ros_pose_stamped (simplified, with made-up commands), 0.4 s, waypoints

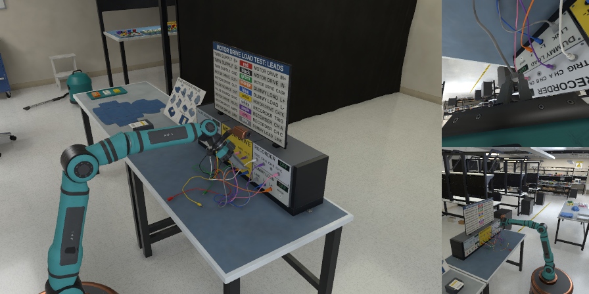R 864 -219 224, 40 -58 -71, 82 58 -1, 14. Camera -125 -1305 1070, 56 69 -46, 77 -64 -2
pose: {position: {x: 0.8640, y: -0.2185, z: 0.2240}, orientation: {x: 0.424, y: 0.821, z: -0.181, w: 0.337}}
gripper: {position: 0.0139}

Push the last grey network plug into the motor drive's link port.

pose: {position: {x: 0.9215, y: -0.0433, z: 0.2226}, orientation: {x: 0.198, y: 0.903, z: -0.084, w: 0.373}}
gripper: {position: 0.0000}
